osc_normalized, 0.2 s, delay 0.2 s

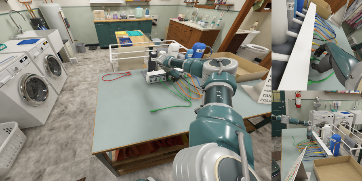R 471 -650 898, 12 -10 -99, -62 -79 0, 31, tips 15 23 124, 23 70 125, 7 70 125, -10 41 64, -22 39 59. Base. Head -36 43. Camera 121 -55 1381, 59 -43 -68, -59 -81 0

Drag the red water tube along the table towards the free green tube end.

[-0.190, 0.068, 0.084, 0.046, 0.029, 0.195, 0.35, 0.000, 0.000, 0.000, 0.000, 0.000, 0.000, 0.000, 0.000, 0.000, 0.000, -0.007, 0.005, 0.000, 0.000, 0.000, 0.000, 0.000, 0.000, 0.000, 0.000]
